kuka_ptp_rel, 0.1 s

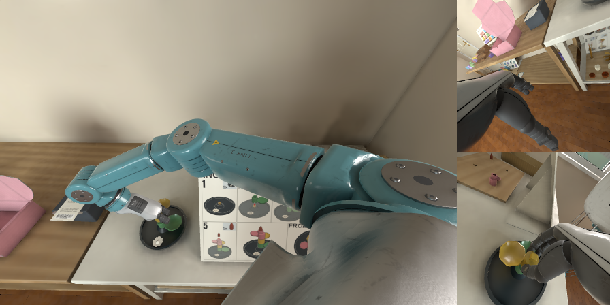R joints 85 -2 -109 52 97 -101 -149, 480 -99 95, 20 -14 -97, -88 -46 -12, 22, tips 16 29 124, 24 66 125, 6 67 125. L joints -38 33 11 144 19 -66 22, 264 312 65, -6 0 -100, -100 0 6, 96, tips 15 12 123, 21 -106 124, 4 -106 125. Torso joints 336. Base. Head -45 42. Camera 117 -60 619, 52 -53 -67, -71 -70 0

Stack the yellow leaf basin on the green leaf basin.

R: PTP_REL {A1 -0.73, A2 -0.02, A3 1.03, A4 -0.41, A5 -1.24, A6 -0.39, A7 -0.14}
R: GRIP(7.2)
